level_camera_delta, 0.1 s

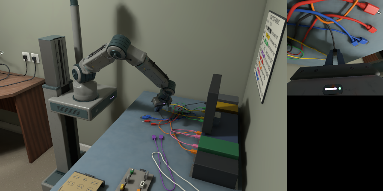R 106 671 1228, -20 86 47, -92 0 -40, 12. Base. Camera 710, 1 43 90, 100 -3 0

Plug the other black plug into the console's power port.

R517455498500522500488 B500500500
